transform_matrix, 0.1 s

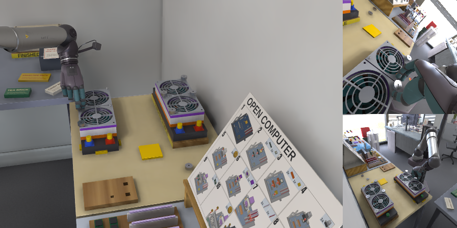R 473 240 100, 0 0 -100, -13 -99 0, 33, tips 14 23 125, 23 70 126, 6 71 126, -10 43 57, -22 41 52. Base. Camera 245 -1001 848, 36 76 -54, 91 -41 2
matrix: 0.992 -0.126 -0.002 0.473 -0.126 -0.992 0.004 0.240 -0.002 -0.004 -1.000 0.100; gripper: 0.033; thumb: 0.014 0.023 0.125; index: 0.023 0.070 0.126; middle: 0.006 0.071 0.126; ring: -0.010 0.043 0.057; little: -0.022 0.041 0.052
base: 0.000 0.000 0.000

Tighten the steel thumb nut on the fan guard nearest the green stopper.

matrix: 0.880 0.474 -0.004 0.473 0.474 -0.880 0.001 0.240 -0.003 -0.003 -1.000 0.100; gripper: 0.036; thumb: 0.015 0.020 0.125; index: 0.023 0.073 0.125; middle: 0.007 0.073 0.125; ring: -0.010 0.041 0.063; little: -0.021 0.040 0.056
